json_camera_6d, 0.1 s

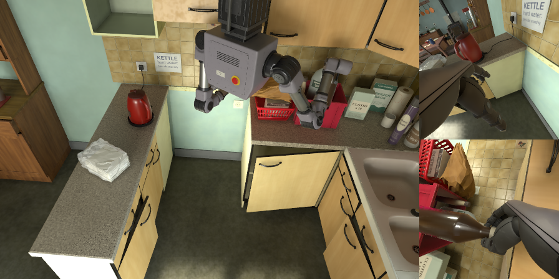R 737 -406 1696, 62 6 78, -64 -54 55, 21, tips 15 29 124, 22 66 126, 5 64 125, -12 57 121, -31 59 109. L 18 -329 1991, 3 50 87, 100 -1 -3, 96, tips 15 12 123, 26 -105 124, 5 -106 125, -16 -106 122, -40 -102 103. Base. Camera 1356, 2 -72 -69
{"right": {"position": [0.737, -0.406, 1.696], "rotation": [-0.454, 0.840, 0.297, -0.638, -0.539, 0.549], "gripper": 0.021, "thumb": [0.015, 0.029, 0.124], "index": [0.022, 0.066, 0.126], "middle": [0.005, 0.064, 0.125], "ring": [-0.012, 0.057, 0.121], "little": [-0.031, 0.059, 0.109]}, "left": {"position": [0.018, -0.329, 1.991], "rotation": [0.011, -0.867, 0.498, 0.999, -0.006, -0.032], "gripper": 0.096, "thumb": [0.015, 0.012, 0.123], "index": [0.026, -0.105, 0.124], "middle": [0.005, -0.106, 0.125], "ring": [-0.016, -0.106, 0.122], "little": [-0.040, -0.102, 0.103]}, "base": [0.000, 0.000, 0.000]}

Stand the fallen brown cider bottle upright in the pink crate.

{"right": {"position": [0.736, -0.432, 1.719], "rotation": [-0.386, 0.889, 0.246, -0.760, -0.458, 0.462], "gripper": 0.007, "thumb": [0.017, 0.062, 0.110], "index": [0.020, 0.043, 0.117], "middle": [0.005, 0.052, 0.120], "ring": [-0.012, 0.056, 0.120], "little": [-0.030, 0.059, 0.109]}, "left": {"position": [0.019, -0.330, 1.991], "rotation": [0.010, -0.867, 0.498, 0.999, -0.007, -0.032], "gripper": 0.096, "thumb": [0.015, 0.012, 0.123], "index": [0.026, -0.105, 0.124], "middle": [0.005, -0.106, 0.125], "ring": [-0.016, -0.106, 0.122], "little": [-0.040, -0.102, 0.103]}, "base": [0.000, 0.000, 0.000]}
